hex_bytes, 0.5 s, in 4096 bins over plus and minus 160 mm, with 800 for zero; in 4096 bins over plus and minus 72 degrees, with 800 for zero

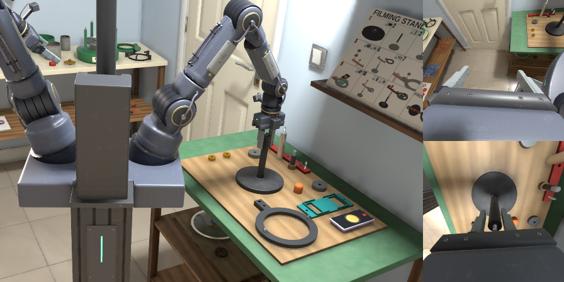R 270 769 1586, 0 100 0, 83 0 56, 35. L -503 523 1653, 54 64 55, 57 20 -80, 110. Base. Camera 1717, 4 44 90, 99 -10 0

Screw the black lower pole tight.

7F68038077FA800944FFC806803804800800800000800800800
